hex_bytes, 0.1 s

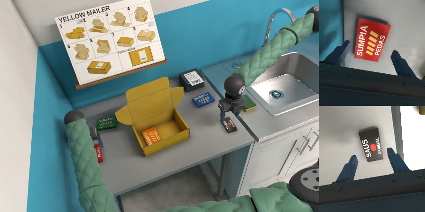R 243 890 752, 0 100 0, 96 0 26, 66. L -439 899 631, 0 100 0, 95 0 30, 92. Base. Camera 956, -8 71 70, 99 12 0

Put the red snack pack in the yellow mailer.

8008008008008008006537F77F2880800800800299800800800
